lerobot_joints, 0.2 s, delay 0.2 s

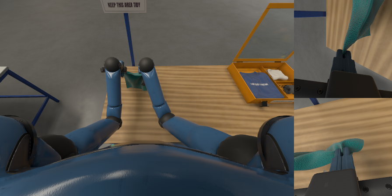R joints -29 29 108 -17 -103 20, 611 6 273, 60 1 -80, 0 -100 0, 4. L joints -6 23 118 -5 -104 -90, 616 177 270, 60 3 -80, -80 7 -60, 4. Torso joints 679. Base. Head 0 60. Camera 97 0 788, 50 0 -87, 0 -100 0
{"right_j1.pos": -29.0, "right_j2.pos": 29.2, "right_j3.pos": 107.7, "right_j4.pos": -17.2, "right_j5.pos": -102.7, "right_j6.pos": 20.0, "right_grip.pos": 4, "left_j1.pos": -6.3, "left_j2.pos": 23.1, "left_j3.pos": 118.1, "left_j4.pos": -5.5, "left_j5.pos": -104.5, "left_j6.pos": -90.0, "left_grip.pos": 5, "t1.pos": 678.8, "forward.pos": 0.0, "left.pos": 0.0, "turn_left.pos": 0.0, "pan.pos": 0.1, "tilt.pos": 60.1}

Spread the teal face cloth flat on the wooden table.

{"right_j1.pos": -24.9, "right_j2.pos": 29.3, "right_j3.pos": 114.6, "right_j4.pos": -16.1, "right_j5.pos": -104.5, "right_j6.pos": 14.0, "right_grip.pos": 3, "left_j1.pos": -11.8, "left_j2.pos": 25.0, "left_j3.pos": 122.3, "left_j4.pos": -9.0, "left_j5.pos": -106.3, "left_j6.pos": -83.2, "left_grip.pos": 0, "t1.pos": 678.8, "forward.pos": -0.1, "left.pos": 0.0, "turn_left.pos": 0.0, "pan.pos": 0.2, "tilt.pos": 60.0}
